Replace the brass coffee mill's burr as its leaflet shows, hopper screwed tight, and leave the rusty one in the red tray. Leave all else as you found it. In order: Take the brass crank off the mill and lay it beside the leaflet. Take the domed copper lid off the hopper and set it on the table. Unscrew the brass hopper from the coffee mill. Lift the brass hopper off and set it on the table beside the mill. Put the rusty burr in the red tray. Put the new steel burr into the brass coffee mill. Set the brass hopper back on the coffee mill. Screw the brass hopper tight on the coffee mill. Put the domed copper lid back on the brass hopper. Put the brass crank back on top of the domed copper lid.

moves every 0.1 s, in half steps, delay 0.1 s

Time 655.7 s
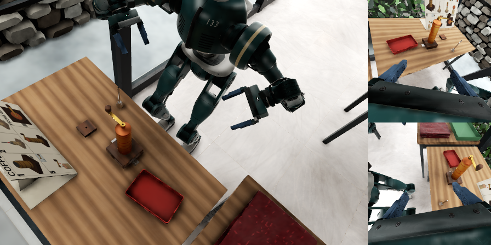C558 R483671431548568444440479423110e436690507 L568676370422562487478493597110e653696410

hold
B500502499
B501506498
B502513497
B502519495
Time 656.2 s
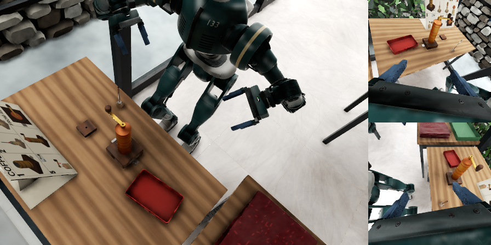C558 R484671430548568444440479423110e437690507 L569676369422562487479493597110e653696409

B503524493
B504528492
B504532491
B504534490
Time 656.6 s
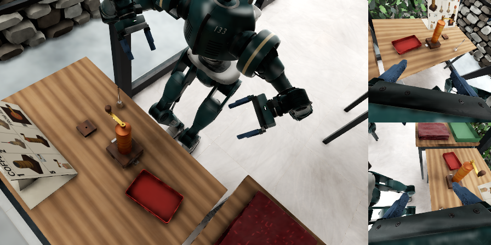C558 R490671423546568443438479425110e445690501 L574676360422562489481493598110e659696399

B504534490
B504533491
B504531491
B504528492
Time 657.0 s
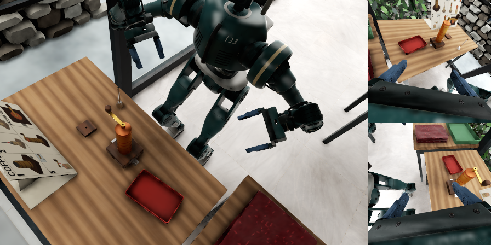C558 R499671414545568442436479426110e456690494 L581676349422562491484493598110e667696385

B503523493
B502518494
B501513496
B501507498
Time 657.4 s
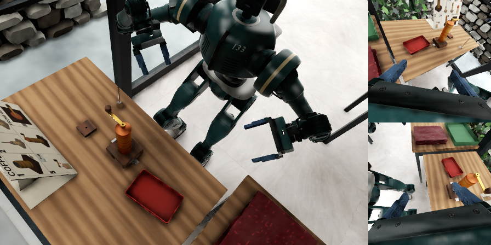C558 R504671408543568441434479428110e464690488 L585676341421562493486493599110e672696374

hold
hold
hold
hold
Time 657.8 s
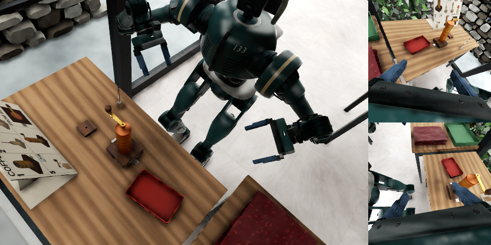C558 R505671407543568440434479428110e465690487 L585676340422562493486493599110e673696373

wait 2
E498501
E482512
E455530
E429547
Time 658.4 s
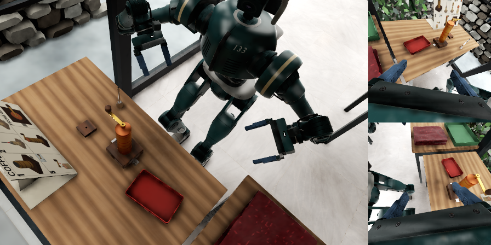C558 R505671407543568440434479428110e465690487 L585676340421562493486493599110e673696373

E420552
E434543
hold
hold
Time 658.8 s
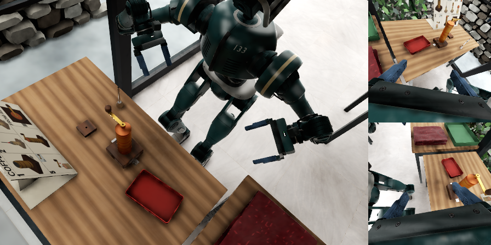C558 R505671407543568441434479428110e465690487 L585676340421562493486493599110e673696373

hold
hold
hold
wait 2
R492498494498504499460
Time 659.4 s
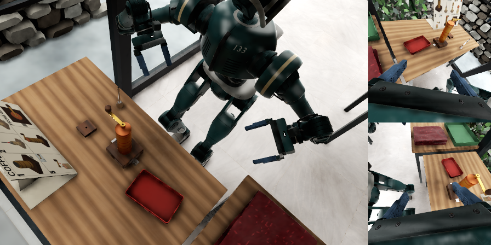C558 R505671407543568440434479428110e465690487 L585676340421562493486493599110e673696373

R484494484500510497460
R471492473499518494460
R460492464497526495460
R455492460496532492463
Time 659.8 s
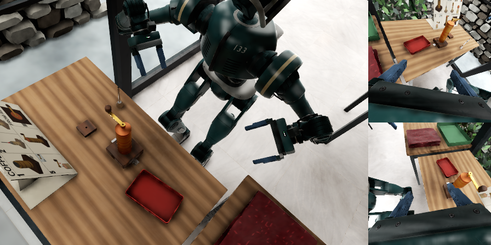C558 R500670403539566436426480435082e464690486 L585676340421562493486493599110e673696373

R455494460495536491500
R457496461495536491500
R460498467495536491500
R462500468495536491500
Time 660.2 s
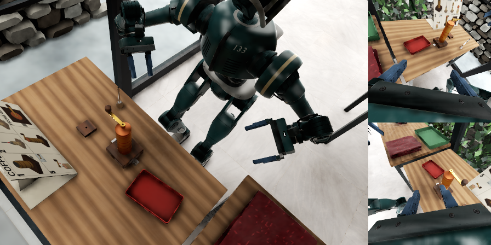C558 R490668394525561425411485458050e464690485 L585676340421562493486493599110e673696373

R463502469496536492500
R463504469496536492500e506510484
R463506472495536491500e507512482
R462508471495536491500e507514482
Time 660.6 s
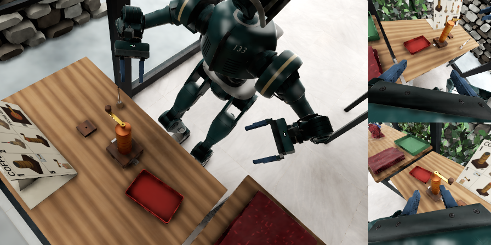C558 R482669387507558419402491485050e465691483 L585676340421562493486493599110e673696373

R462508471496536492500
R462512468496536492500
R458518465496536492500
R460524464496532492500
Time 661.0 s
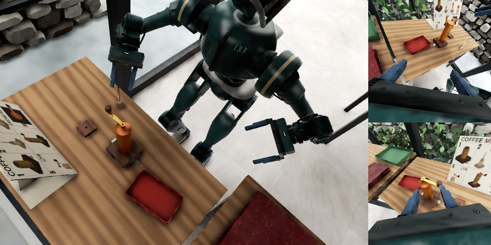C558 R473672380488556418401498513050e466694478 L585676340422562493486493599110e673696373

R466526466496528492500
R476522475497522495500
R487516484497514497500
hold
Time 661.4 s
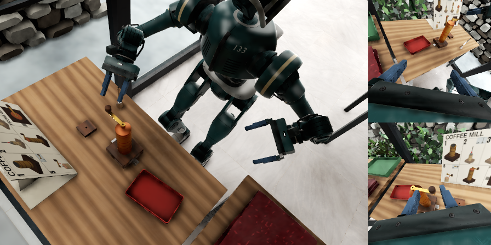C558 R466677373476555420405503531050e469697473 L585676340422562493486493599110e673696373

R498502499
R500500500
hold
R501502498
R496510492
R493518484500498500500
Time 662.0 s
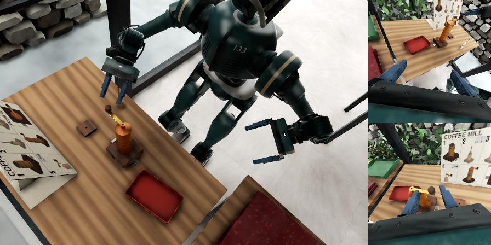C558 R466678372475554420405504532050e469697472 L585676340421562493486493599110e673696373

R491526477
R491530474500498500500
R491528477
R493522484
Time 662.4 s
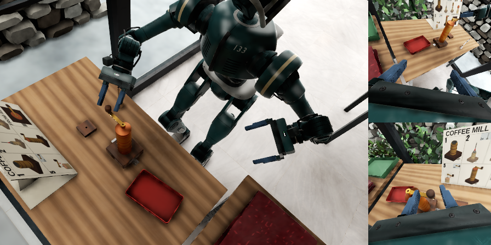C558 R464684367476554420405504531050e471699471 L585676340421562493486493599110e673696373

R499512492
R500504497
R500500500
hold
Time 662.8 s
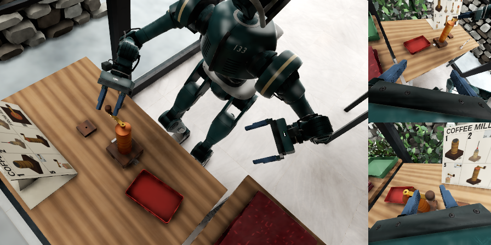C558 R463686366476554420405504531050e472700470 L585676340421562493486493599110e673696373

R500500500500500500460
R500500500500500500460
R500500500500500500460
R500500500500500500463
hold
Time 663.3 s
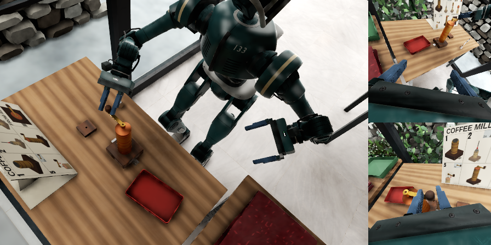C558 R463686366476554420405504531028e472700470 L585676340421562493486493599110e673696373

hold
R500498500
R500494500
R500490500
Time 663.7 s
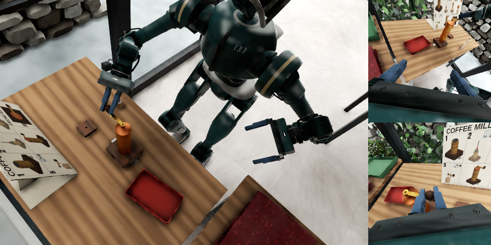C558 R463686366476555420405504531020e472700470 L585676340421562493486493599110e673696373

R500484500
R500480500
R500478500
R500480500
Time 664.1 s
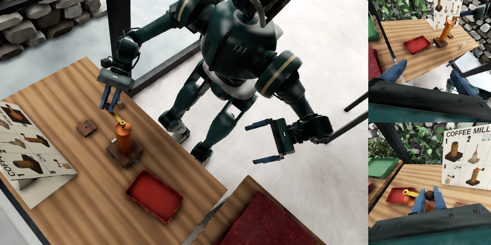C558 R463682366476554420405504531020e471699469 L585676340421562493486493599110e673696373

R500488500
hold
hold
R499490502
R497480503500502500500 L498502499
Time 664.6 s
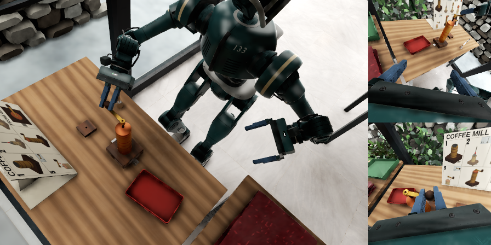C558 R463680366476554420405504531020e470697468 L585676340421562493486493599110e673696373

R488478514500504500500 L493508496
R477482525502504501500 L482516490500500500475
R459492544502508501500 L463528485499502502500
R444502560502512501500 L445538478499504502500
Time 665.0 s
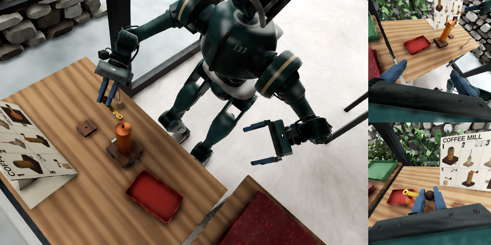C558 R461676369474555421406503533020e468695469 L583678339421562493486493599107e673696372

R437508570502516501500 L431544476499504502500
R434510573502518501500e500502565 L420544478499502502500
R433512574502518501500 L412540481499504504500
R437510573502518501500 L412536484
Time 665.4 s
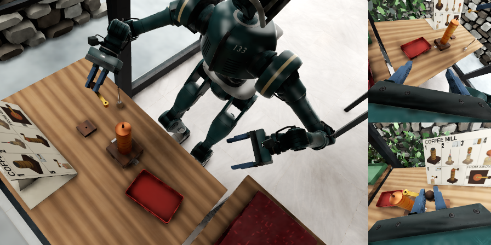C558 R447677383464555425410502544020e467695483 L568688334421561495489494599085e672691364

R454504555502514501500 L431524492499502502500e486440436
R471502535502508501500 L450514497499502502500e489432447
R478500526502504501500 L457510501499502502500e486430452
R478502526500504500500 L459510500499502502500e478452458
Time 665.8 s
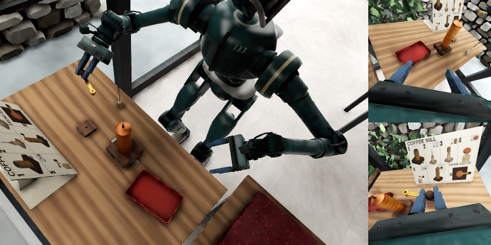C558 R436679396456556429415501553020e468694494 L553694332420560497492495600085e668678350

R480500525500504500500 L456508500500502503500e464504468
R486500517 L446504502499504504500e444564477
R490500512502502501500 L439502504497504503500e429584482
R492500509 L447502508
